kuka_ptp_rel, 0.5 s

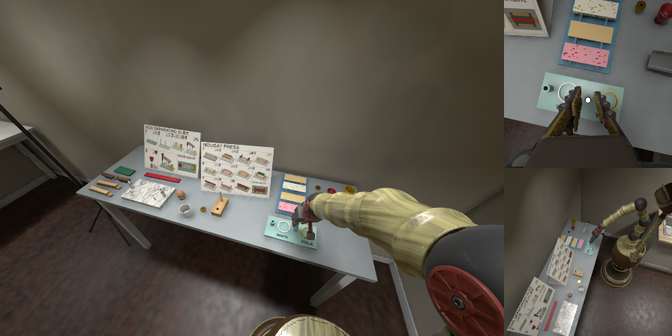R joints -9 -8 29 120 0 19 0, 503 78 101, 34 5 -94, 16 -99 0, 28. Torso joints 188. Camera 58 209 806, 73 15 -67, 20 -98 0

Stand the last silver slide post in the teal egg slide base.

PTP_REL {A1 -2.36, A2 -2.08, A3 -3.94, A4 -2.00, A5 -0.06, A6 7.99, A7 -0.07}
GRIP(30.7)
